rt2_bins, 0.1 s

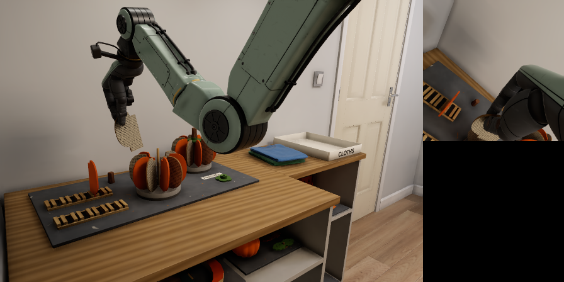R 679 108 247, -2 -7 -100, 100 4 -3, 0, tips 19 47 149, 22 66 150, 8 53 80, -13 50 72. Base. Camera -109 386 386, 77 -59 -24, -60 -80 2

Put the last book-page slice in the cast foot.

0 132 122 131 126 123 105 255 128 128 128 128 128 128 128 128 128 128 128 128 128 128 128
